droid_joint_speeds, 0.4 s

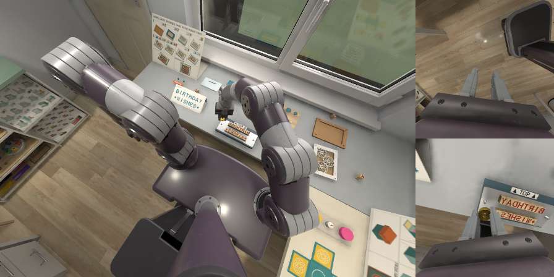R joints -47 51 20 71 -1 38 -159, 387 162 100, 1 -1 -100, 44 -90 1, 25. L joints 89 9 49 111 -1 12 62, 59 455 126, 0 -1 -100, -51 -86 1, 32. Torso joints 722. Base. Camera -17 33 822, 32 18 -93, 50 -87 0

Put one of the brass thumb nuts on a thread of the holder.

[-0.01, 0.00, 0.00, 0.00, -0.01, 0.00, 0.02, 1.00, 0.02, 0.01, 0.00, -0.01, 0.03, 0.01, -0.04, 0.66, 0.000, 0.002, 0.000, 0.000]
